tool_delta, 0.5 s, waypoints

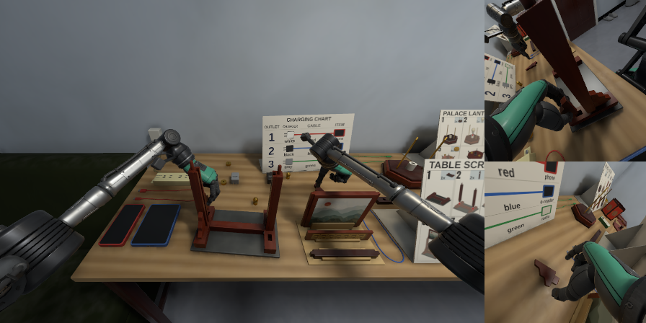R 327 452 490, -1 100 5, 93 -1 36, 47, tips 15 4 124, 15 89 126, 6 43 74, -10 40 66, -21 39 60. L -120 439 387, -2 98 -19, -100 0 9, 7, tips 15 -35 124, 24 -56 125, 7 -56 126, -10 -42 56, -22 -42 51. Base. Head 0 30. Camera 1334, 0 59 81, 100 0 0

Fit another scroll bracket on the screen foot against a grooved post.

R501501506499499502500t500500500i500500500m500500500r500500500l500500500 L501500500500500500493t501483494i498508497m499510496r500500500l500500500 B500500500
